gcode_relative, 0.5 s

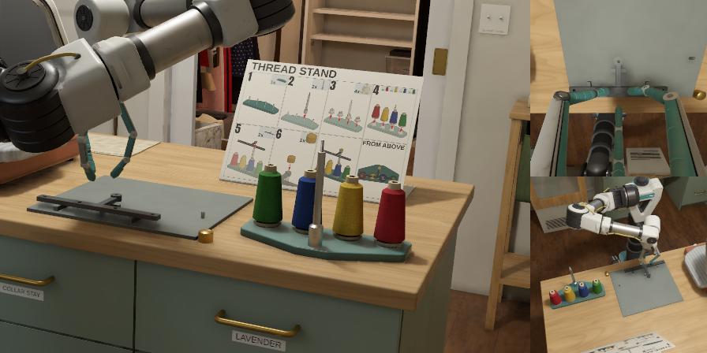R 410 -106 991, 0 -1 -100, -51 -86 1, 40, tips 0 -27 199, 23 13 199, -23 13 199. Base. Camera -1027 -906 1414, 92 30 -25, 32 -94 6

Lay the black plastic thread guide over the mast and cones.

G91 G1 X-0.3 Y-0.5 Z-12.0 A0.0 B0.0 C0.0 S40.1
